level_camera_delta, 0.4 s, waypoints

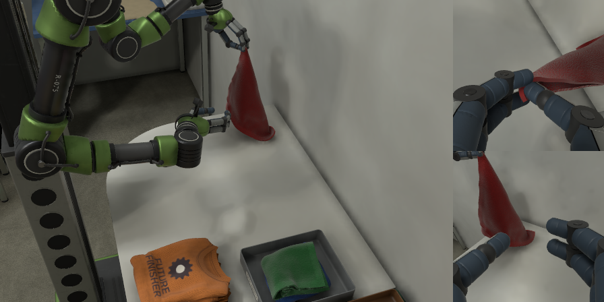R -21 846 1148, 58 23 78, 80 0 -59, 35, tips 0 -27 145, 12 25 147, -12 25 147. L 57 802 1462, 65 64 -41, -52 77 36, 0, tips 0 3 145, 12 -4 146, -12 -5 146. Base. Camera 1152, 0 65 76, 100 0 0

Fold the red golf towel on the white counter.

R494525499499500501500t500500500i500500500m500500500 L491472457495478492500t500470479i500524486m500524486 B500500500
